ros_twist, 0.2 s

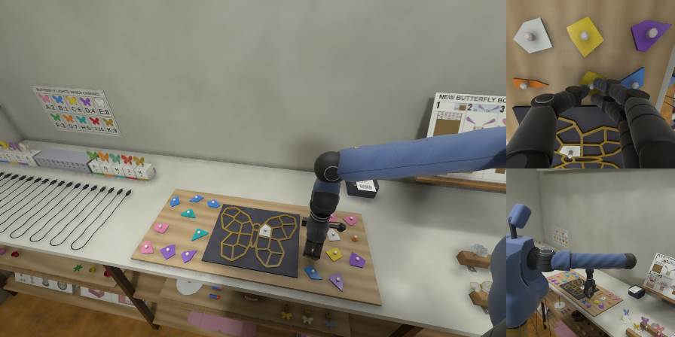R 525 -369 40, 1 -1 -100, -84 54 -1, 3, tips 0 -14 177, 15 13 178, -15 11 178. Head -17 38. Camera 138 -33 784, 75 -23 -62, -29 -96 0

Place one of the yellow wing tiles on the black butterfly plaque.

twist: {linear: {x: 0.001, y: 0.003, z: 0.040}, angular: {x: 0.00, y: 0.00, z: -0.02}}
gripper: {position: 0.000}
thumb: {thumb_x: 0.000, thumb_y: 0.000, thumb_z: 0.000}
index: {index_x: 0.000, index_y: 0.000, index_z: 0.000}
middle: {middle_x: 0.000, middle_y: 0.000, middle_z: 0.000}
head: {pan: 0.00, tilt: 0.00}
